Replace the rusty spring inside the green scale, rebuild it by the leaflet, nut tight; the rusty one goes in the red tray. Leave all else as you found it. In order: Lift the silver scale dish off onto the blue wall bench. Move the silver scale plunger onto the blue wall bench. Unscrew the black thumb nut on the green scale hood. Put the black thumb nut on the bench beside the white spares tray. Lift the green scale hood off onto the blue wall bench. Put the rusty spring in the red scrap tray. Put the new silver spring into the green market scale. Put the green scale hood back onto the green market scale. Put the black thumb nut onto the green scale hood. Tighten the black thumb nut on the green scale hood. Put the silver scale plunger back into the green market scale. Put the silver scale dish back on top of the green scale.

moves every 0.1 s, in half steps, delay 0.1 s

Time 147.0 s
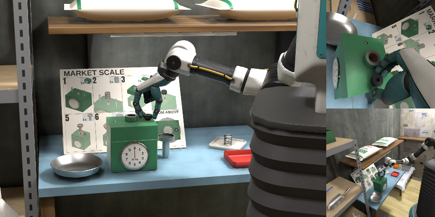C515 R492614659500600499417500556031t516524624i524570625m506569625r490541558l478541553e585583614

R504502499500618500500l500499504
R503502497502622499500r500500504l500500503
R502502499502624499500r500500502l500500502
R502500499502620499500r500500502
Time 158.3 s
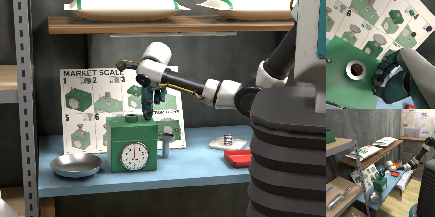C515 R492614658500600500468500595018t516530624i523564626m505563624r490541559l479540553e572586601

R502502506500382500500t501524491i498486495r499501498
R502502506498388501500
R502502506498392501500
R501502504498422501500r500501499l500501499
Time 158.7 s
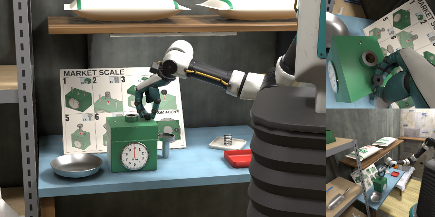C515 R492614659501600500408500540018t515530624i523564625m505562624r490541557l479541552e586581617

R501502504497462503500
hold
R503502503498500501500
hold
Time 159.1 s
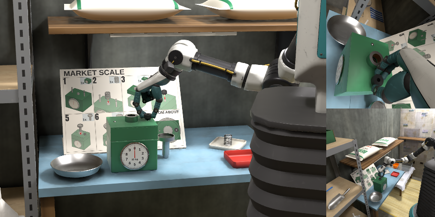C515 R492614659500600500403500524018t515530624i523564625m505562624r490542556l478542551e588579620

Rt501524492i498487496m500492497r500501499
Rt500512497i499494499m500496499
R503502503500504500500t500499500i500501500m500501500r500499500
R503502503500512500500t500498500i500502500m500502500r500499501
R504504505500522500500t500496500i500504500m500504500
R505504503500548500500t500495500i500506500m500507500r500499502l500498502
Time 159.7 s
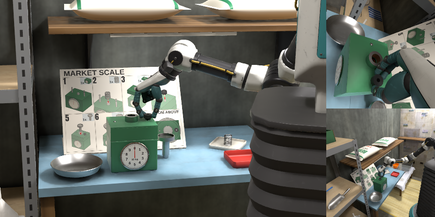C515 R491614659500600500404500530023t515527625i524566626m505564625r490542556l478542551e588580619

R504504502499580498500t500495500r500499506l500499503
R506502500500604500500t500498500i500502500m501504501l501498506
R506502500500618500500
R504502499500624500500m501500500r500500502l500500503
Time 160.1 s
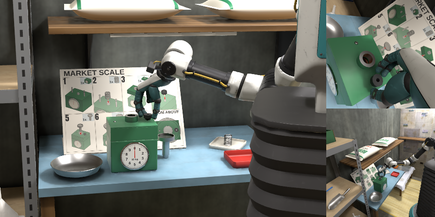C515 R492614659499600499438500578033t515523624i524571626m506570625r490541562l479540555e578586606

R502502499502624499500r500500502l500500502
R502502499502622499500r500500502l500499502
R502500499500618497500r500500502l501499502
R503500497500610497500r500500502
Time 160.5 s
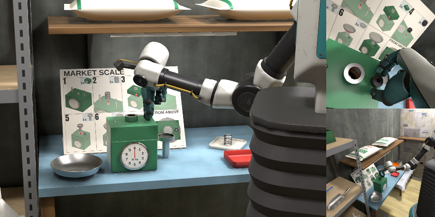C515 R492614659499600499520501598032t515523624i523570626m506570625r490541564l479539558e556580598

R503500497502592499500l500500501
R503500497502576499500
R502500499499568498500
R504500499497552500500
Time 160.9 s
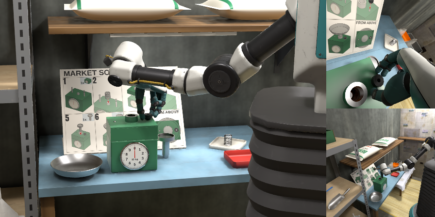C515 R491614658499600500575500566032t515523624i523570626m506570625r490541566l478539559e541565599

R506500500500526500500
R507502499500508500500
hold
R506500500
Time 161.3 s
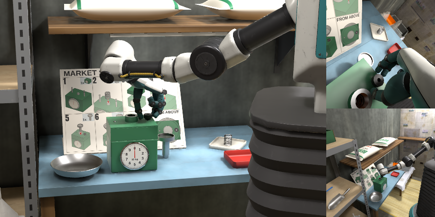C515 R491614658500600500586500552032t515523624i523570626m506570625r490541566l478539560e538560600

R506500500500498500500t500511500i500494500m500489500
R506502500500496500500
R504502499t500505500i500493500m500495500
Rt500499499i500493499m500500499
